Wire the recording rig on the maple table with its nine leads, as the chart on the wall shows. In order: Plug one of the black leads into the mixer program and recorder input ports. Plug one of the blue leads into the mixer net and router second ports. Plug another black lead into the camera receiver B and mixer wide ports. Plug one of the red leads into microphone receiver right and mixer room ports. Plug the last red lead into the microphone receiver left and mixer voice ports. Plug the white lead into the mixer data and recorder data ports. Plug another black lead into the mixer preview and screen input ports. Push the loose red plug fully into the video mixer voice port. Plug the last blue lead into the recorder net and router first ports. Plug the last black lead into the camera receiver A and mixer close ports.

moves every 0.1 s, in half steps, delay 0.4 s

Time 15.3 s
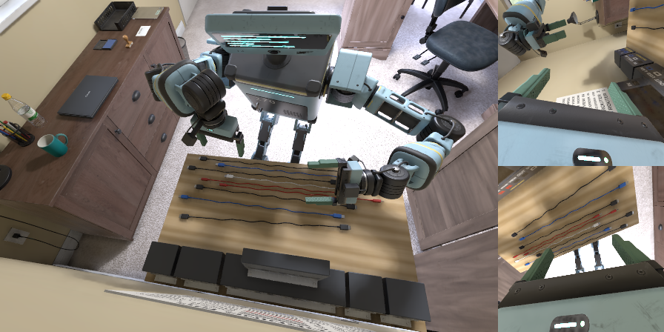C560 R469642346500600500407500537110e424621398 L526650322400504506501586450110e641663367

L503596530473536455500e464478467
L516590521472536454500e463474468
L527582509472534454500e466472473
L537572502474532454500e466470476
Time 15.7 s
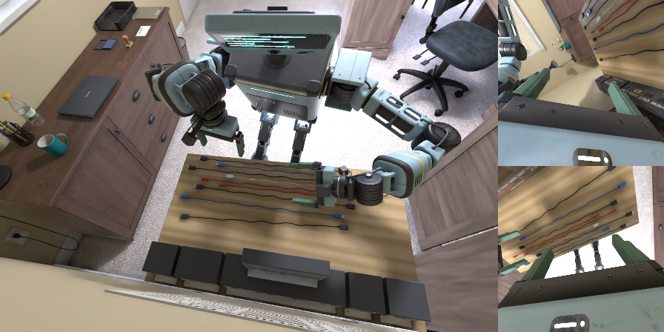C560 R469642346500600500407500537110e424621398 L519672333413539530507570429110e633661358

L544566494477530454500e468466479
L550556486477528454500e471466482
L557544479477526454500e469464483
L559532472478522456500e471468485
